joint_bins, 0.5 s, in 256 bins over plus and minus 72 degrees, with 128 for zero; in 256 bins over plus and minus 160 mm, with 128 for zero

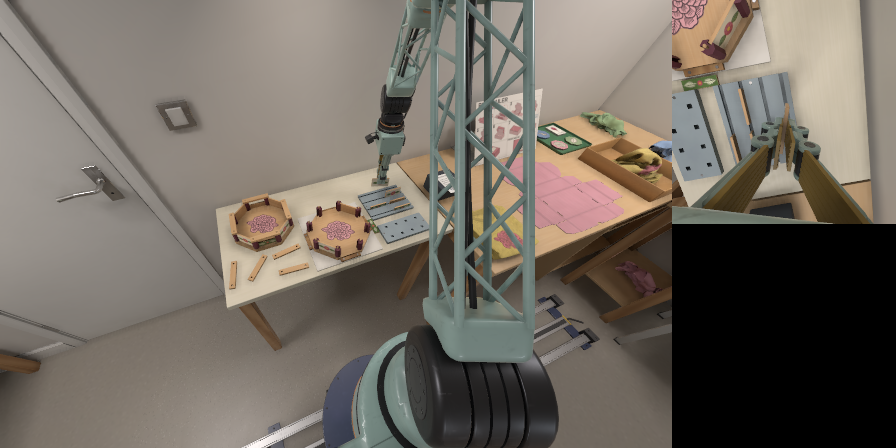R joints 22 46 104 -1 29 -93, 748 -294 102, 1 -1 -100, 95 -32 2, 5. Torso joints 163. Camera 50 183 807, 59 -23 -78, -36 -93 0

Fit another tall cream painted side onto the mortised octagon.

116 121 141 129 121 205 0 128
